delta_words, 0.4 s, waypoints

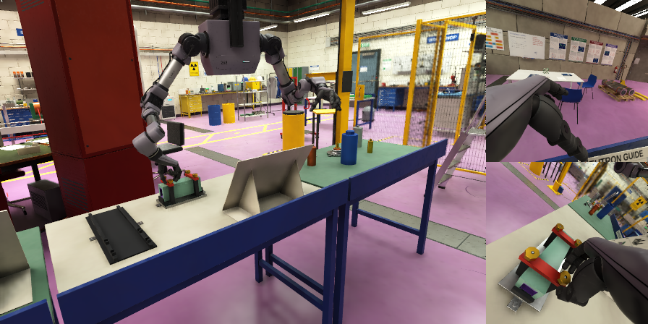R -359 441 1263, 0 100 -2, 76 1 65, 34, tips 15 23 124, 23 71 125, 5 71 125, -11 40 66, -27 38 60. L 353 142 1319, -43 66 -61, -65 24 72, 96, tips 15 12 123, 26 -105 124, 5 -106 125, -16 -106 122, -40 -102 103. Base. Camera 569, -1 28 96, 100 4 0

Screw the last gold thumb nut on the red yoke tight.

R right 2 up 1 away 1 tipaway 1 ccw 35 tipleft 1 close 6t500504500i500496500m500496500r500500500l500500500 L right 0 tipaway 0t500500500i500500500m500500500l500500500 B500500500
